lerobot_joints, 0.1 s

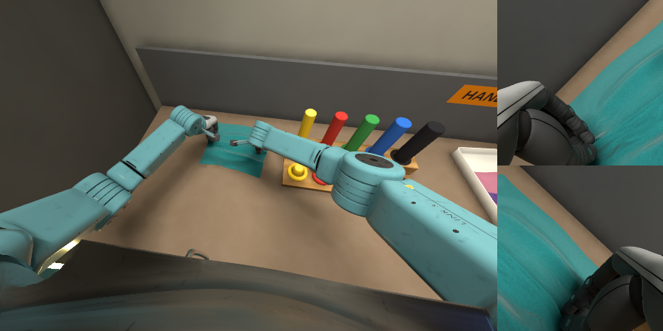R joints 63 -9 -89 41 26 -54 75, 579 36 816, 0 1 -100, 100 -5 0, 0, tips 15 31 124, 21 45 124, 4 46 124. L joints 36 22 -34 74 19 -56 24, 590 223 833, 2 -1 -100, -100 6 -2, 0, tips 16 -38 123, 20 -53 125, 4 -54 124. Torso joints 369. Base. Head 9 57. Camera 116 10 1412, 53 8 -84, 15 -99 0
{"right_j1.pos": 63.0, "right_j2.pos": -8.7, "right_j3.pos": -89.1, "right_j4.pos": 40.7, "right_j5.pos": 26.1, "right_j6.pos": -54.4, "right_j7.pos": 75.2, "right_grip.pos": 0, "right_thumb_x.pos": 15.0, "right_thumb_y.pos": 31.3, "right_thumb_z.pos": 124.0, "right_index_x.pos": 21.4, "right_index_y.pos": 44.9, "right_index_z.pos": 123.8, "right_middle_x.pos": 4.3, "right_middle_y.pos": 45.5, "right_middle_z.pos": 124.1, "left_j1.pos": 36.4, "left_j2.pos": 22.2, "left_j3.pos": -33.7, "left_j4.pos": 74.2, "left_j5.pos": 19.5, "left_j6.pos": -56.2, "left_j7.pos": 24.1, "left_grip.pos": 0, "left_thumb_x.pos": 15.6, "left_thumb_y.pos": -38.4, "left_thumb_z.pos": 123.3, "left_index_x.pos": 20.5, "left_index_y.pos": -53.1, "left_index_z.pos": 125.0, "left_middle_x.pos": 4.3, "left_middle_y.pos": -53.7, "left_middle_z.pos": 124.4, "t1.pos": 369.5, "forward.pos": 0.0, "left.pos": 0.0, "turn_left.pos": 0.0, "pan.pos": 8.5, "tilt.pos": 57.3}

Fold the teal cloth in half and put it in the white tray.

{"right_j1.pos": 62.9, "right_j2.pos": -8.9, "right_j3.pos": -89.2, "right_j4.pos": 40.0, "right_j5.pos": 26.0, "right_j6.pos": -54.0, "right_j7.pos": 75.2, "right_grip.pos": 0, "right_thumb_x.pos": 15.9, "right_thumb_y.pos": 40.5, "right_thumb_z.pos": 121.4, "right_index_x.pos": 20.0, "right_index_y.pos": 41.8, "right_index_z.pos": 122.8, "right_middle_x.pos": 4.5, "right_middle_y.pos": 44.2, "right_middle_z.pos": 123.2, "left_j1.pos": 36.5, "left_j2.pos": 22.1, "left_j3.pos": -33.7, "left_j4.pos": 74.0, "left_j5.pos": 19.5, "left_j6.pos": -56.2, "left_j7.pos": 24.1, "left_grip.pos": 0, "left_thumb_x.pos": 15.8, "left_thumb_y.pos": -44.6, "left_thumb_z.pos": 121.3, "left_index_x.pos": 20.5, "left_index_y.pos": -48.1, "left_index_z.pos": 123.0, "left_middle_x.pos": 4.4, "left_middle_y.pos": -52.9, "left_middle_z.pos": 123.9, "t1.pos": 369.3, "forward.pos": 0.0, "left.pos": -0.1, "turn_left.pos": 0.0, "pan.pos": 8.4, "tilt.pos": 57.4}
